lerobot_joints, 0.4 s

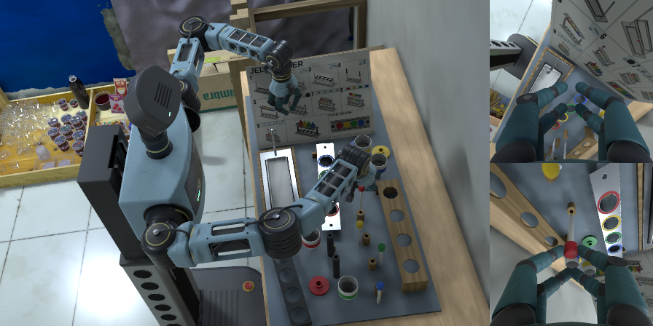R joints 96 6 -106 64 -74 57 79, 575 73 198, 17 35 -92, -91 42 0, 12, tips 19 -15 130, 19 14 130, -19 5 127, -19 -5 127. L joints 99 90 -93 127 -87 95 76, 362 356 240, 0 1 -100, 78 63 1, 10, tips 18 13 131, 19 -13 131, -19 -14 131, -19 13 131. Torso joints 742. Base. Camera 432 -915 1601, -12 61 -79, 99 1 -14
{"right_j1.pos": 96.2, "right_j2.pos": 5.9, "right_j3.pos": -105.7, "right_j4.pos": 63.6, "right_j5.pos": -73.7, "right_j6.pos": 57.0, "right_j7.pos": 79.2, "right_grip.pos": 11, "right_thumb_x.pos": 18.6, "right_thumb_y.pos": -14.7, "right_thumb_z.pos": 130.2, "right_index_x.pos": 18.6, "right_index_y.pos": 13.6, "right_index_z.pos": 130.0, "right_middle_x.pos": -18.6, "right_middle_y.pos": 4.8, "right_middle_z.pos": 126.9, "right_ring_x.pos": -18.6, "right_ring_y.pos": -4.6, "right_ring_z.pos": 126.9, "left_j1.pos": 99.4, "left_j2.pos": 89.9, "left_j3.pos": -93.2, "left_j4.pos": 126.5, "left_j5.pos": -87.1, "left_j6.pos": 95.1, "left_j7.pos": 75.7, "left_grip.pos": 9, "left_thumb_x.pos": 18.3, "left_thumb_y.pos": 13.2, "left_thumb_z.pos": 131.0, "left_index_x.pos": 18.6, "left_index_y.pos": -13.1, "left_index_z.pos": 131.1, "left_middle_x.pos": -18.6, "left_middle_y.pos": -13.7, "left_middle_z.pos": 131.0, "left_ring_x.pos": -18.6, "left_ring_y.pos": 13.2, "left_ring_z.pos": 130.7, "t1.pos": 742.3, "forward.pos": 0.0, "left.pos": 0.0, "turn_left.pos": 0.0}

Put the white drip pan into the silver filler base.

{"right_j1.pos": 93.8, "right_j2.pos": 4.9, "right_j3.pos": -107.4, "right_j4.pos": 63.1, "right_j5.pos": -75.6, "right_j6.pos": 54.3, "right_j7.pos": 79.8, "right_grip.pos": 0, "right_thumb_x.pos": 18.6, "right_thumb_y.pos": 13.3, "right_thumb_z.pos": 115.3, "right_index_x.pos": 18.6, "right_index_y.pos": -28.4, "right_index_z.pos": 96.0, "right_middle_x.pos": -18.6, "right_middle_y.pos": -25.9, "right_middle_z.pos": 103.4, "right_ring_x.pos": -18.6, "right_ring_y.pos": 25.7, "right_ring_z.pos": 103.4, "left_j1.pos": 99.4, "left_j2.pos": 89.9, "left_j3.pos": -93.2, "left_j4.pos": 126.6, "left_j5.pos": -87.1, "left_j6.pos": 95.1, "left_j7.pos": 75.7, "left_grip.pos": 9, "left_thumb_x.pos": 18.3, "left_thumb_y.pos": 12.7, "left_thumb_z.pos": 131.1, "left_index_x.pos": 18.6, "left_index_y.pos": -13.0, "left_index_z.pos": 131.5, "left_middle_x.pos": -18.6, "left_middle_y.pos": -13.0, "left_middle_z.pos": 131.3, "left_ring_x.pos": -18.6, "left_ring_y.pos": 13.6, "left_ring_z.pos": 130.8, "t1.pos": 742.3, "forward.pos": 0.0, "left.pos": 0.0, "turn_left.pos": 0.0}
